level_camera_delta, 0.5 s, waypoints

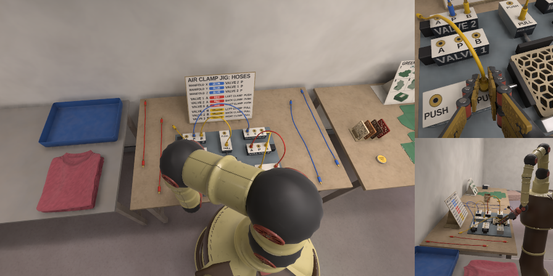R -30 1027 395, 12 68 73, 99 0 -16, 14. Base. Camera 1109, 0 86 51, 100 0 0

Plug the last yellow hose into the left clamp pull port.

R500498501498500500486 B500500500
